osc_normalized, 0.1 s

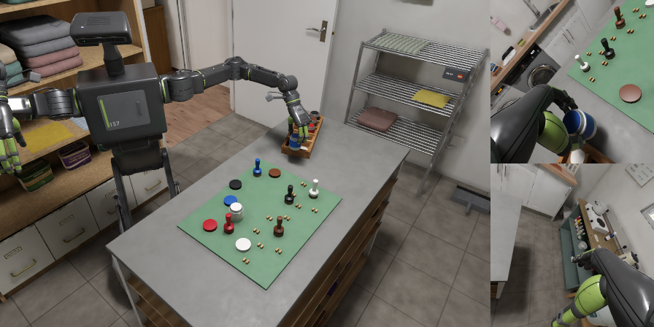R 410 -270 381, 0 0 -100, 100 0 0, 96, tips 15 -12 123, 21 106 124, 4 106 125, -13 107 122, -28 104 102. L 248 643 128, 0 0 -100, -98 -19 0, 43, tips 15 -16 124, 24 -74 125, 5 -74 125, -10 -43 56, -22 -42 51. Base. Camera 1272 53 908, -74 26 -62, 34 94 0

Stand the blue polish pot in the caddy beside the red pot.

[0.000, 0.000, 0.000, 0.000, 0.000, 0.000, -1.00, 0.000, 0.000, 0.000, 0.000, 0.000, 0.000, 0.000, 0.000, 0.000, 0.000, 0.000, 0.000, 0.000, 0.000, 0.000, -0.099, 0.117, -0.008, 0.005, 0.004, 0.068, 0.42, 0.000, 0.000, 0.000, 0.000, 0.000, 0.000, 0.000, 0.000, 0.000, 0.000, 0.000, 0.000, 0.000, 0.000, 0.000, 0.000, 0.000, 0.000]
